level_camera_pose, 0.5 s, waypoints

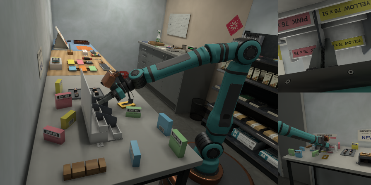R -152 396 796, -78 53 -33, 38 0 -92, 3. Base. Camera 453, 4 38 93, 99 -11 0
R462599449422553467538500408003 B500500500

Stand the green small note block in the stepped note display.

R464595450422553467538500408016 B500501500
